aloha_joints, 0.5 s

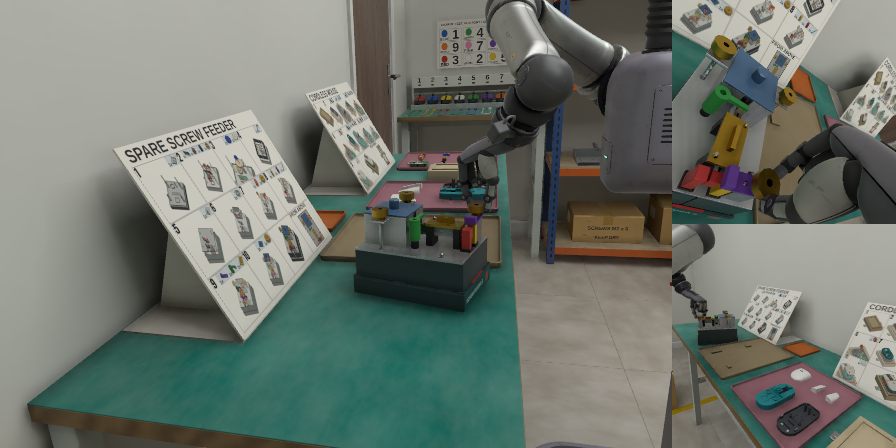R joints 127 -18 78 96 -76 -97 146, 323 174 135, 0 0 -100, 76 -65 0, 7, tips 8 25 105, 13 52 104, 6 37 53, -8 36 47. Torso joints 690. Base. Camera 299 1000 369, 27 -91 -30, -96 -27 -6
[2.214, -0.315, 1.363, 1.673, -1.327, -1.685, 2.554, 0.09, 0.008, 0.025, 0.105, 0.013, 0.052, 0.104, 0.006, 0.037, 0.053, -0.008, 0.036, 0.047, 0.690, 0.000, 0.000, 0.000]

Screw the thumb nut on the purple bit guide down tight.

[2.226, -0.289, 1.377, 1.703, -1.387, -1.646, 2.432, 0.16, 0.008, 0.020, 0.105, 0.013, 0.056, 0.104, 0.006, 0.038, 0.053, -0.008, 0.036, 0.047, 0.690, 0.000, 0.000, 0.000]
